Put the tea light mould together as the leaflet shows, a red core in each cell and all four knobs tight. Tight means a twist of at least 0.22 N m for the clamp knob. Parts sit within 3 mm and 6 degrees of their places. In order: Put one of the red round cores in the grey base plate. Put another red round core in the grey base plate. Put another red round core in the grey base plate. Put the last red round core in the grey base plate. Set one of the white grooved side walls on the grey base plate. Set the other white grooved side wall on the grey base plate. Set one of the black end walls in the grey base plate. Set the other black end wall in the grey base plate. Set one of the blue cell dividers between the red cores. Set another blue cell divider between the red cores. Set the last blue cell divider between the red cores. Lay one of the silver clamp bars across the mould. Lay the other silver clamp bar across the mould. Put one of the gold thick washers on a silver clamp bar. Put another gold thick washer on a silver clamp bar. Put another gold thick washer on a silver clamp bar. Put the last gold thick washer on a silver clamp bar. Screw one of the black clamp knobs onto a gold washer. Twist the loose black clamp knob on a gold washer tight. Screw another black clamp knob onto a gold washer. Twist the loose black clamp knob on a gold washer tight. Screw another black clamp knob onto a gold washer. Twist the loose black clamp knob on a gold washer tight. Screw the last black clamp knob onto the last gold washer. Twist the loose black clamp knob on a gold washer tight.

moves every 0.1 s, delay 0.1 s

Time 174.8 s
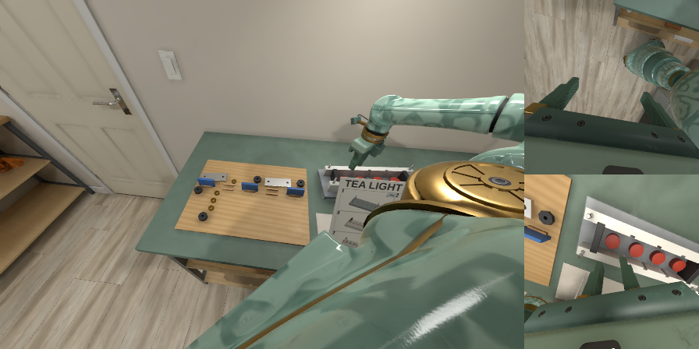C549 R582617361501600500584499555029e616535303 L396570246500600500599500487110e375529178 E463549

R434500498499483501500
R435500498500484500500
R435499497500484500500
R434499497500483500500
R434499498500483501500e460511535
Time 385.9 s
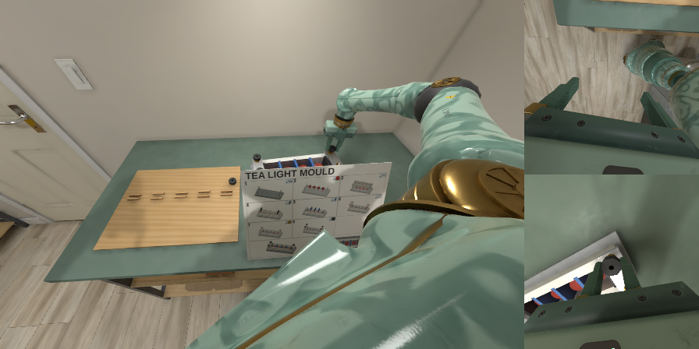C549 R576628397501600499598499480030e590543333 L396571246500600500599500487110e375531179 E463549

R499500503500554500500
R499500503500553500500
R500500502500553500500
R500500502500553500500
R500500502500553500500
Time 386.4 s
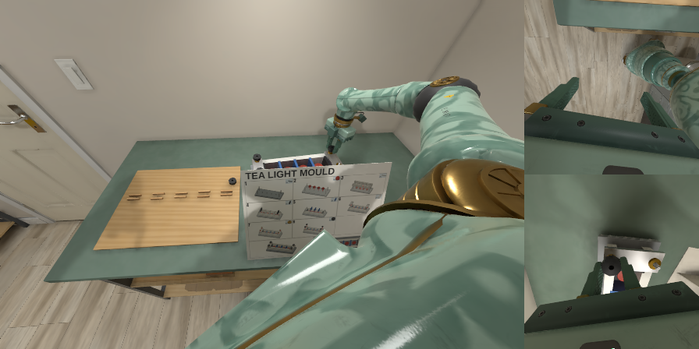C549 R576628397501600499537499407030e589542333 L396571246500600500599500487110e375531179 E463549

R500500502500554500500
R500500502500550500500
R500500501500531500500
R500500501500512500500
hold
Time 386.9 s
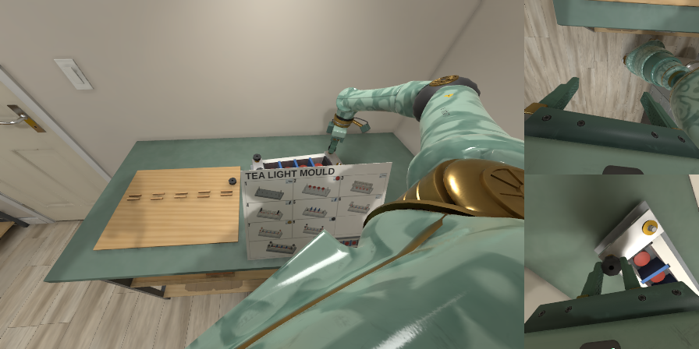C549 R576628397501600499462500407030e589542333 L396571246500600500599500487110e375531178 E463549

hold
R500500501500499500511
hold
hold
hold
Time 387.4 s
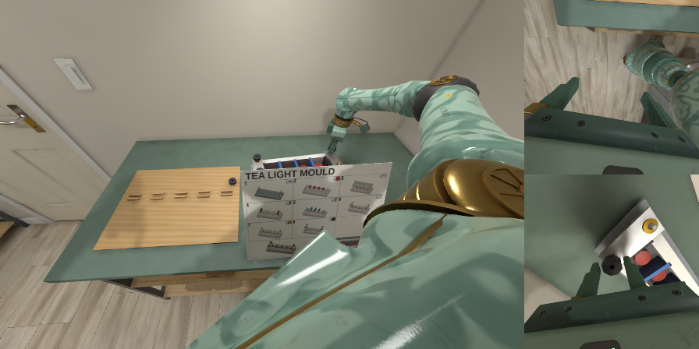C549 R576628397501600499462500408041e589542333 L396571246500600500599500487110e375531178 E463549

R501499499500496500500
R500499499500478500500
R500499500500459500500
R500500500501449500500
R501500500501447500500
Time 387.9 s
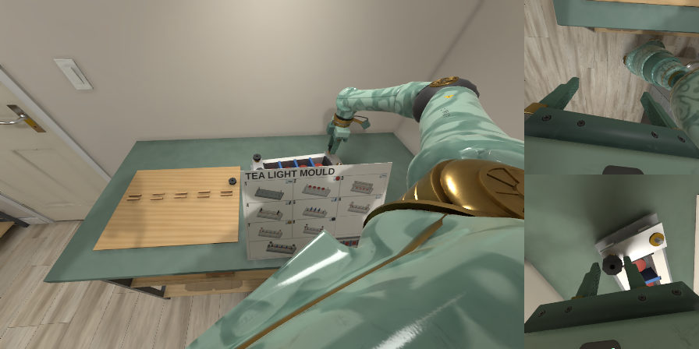C549 R576628397501600499501499400041e589543333 L396571246500600500599500487110e375531178 E463549

R500499499500447500500
R500499499500447500500
R500500500500447500500
R500500500500446500500
R500500500500446500500
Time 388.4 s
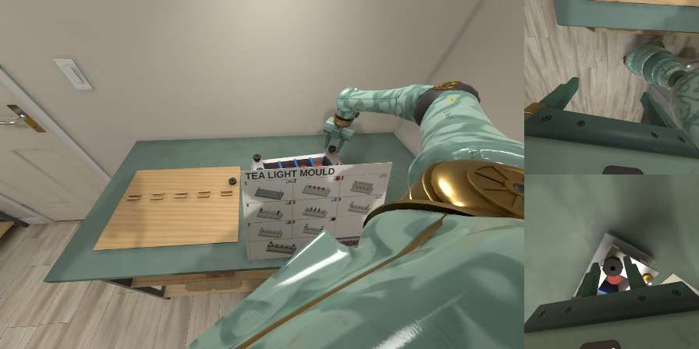C549 R576628397501600500584499446041e590544332 L396571246500600500599500487110e375531178 E463549

R500499500500447500500
R500499500500447500500
R501500499500447500500
R501500500501447500500e500498501
R500499500501447500500
